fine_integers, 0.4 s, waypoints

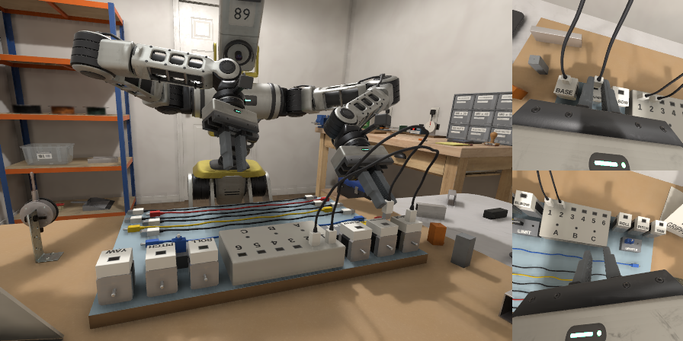R 491 -78 179, 55 0 -84, 38 -89 25, 22. L 594 190 124, 77 6 -64, 7 -100 0, 15. Base. Camera 1002 -168 285, -94 25 -22, 25 97 3
49119,-7834,17925,28109,6788,8413,2176,59411,19016,12430,-28159,-982,-13162,1475,0,0,0

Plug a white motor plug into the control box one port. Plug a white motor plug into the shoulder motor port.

49123,-7832,17910,28109,6789,8417,2176,59474,18966,11454,-28150,-981,-13151,0,3,0,0
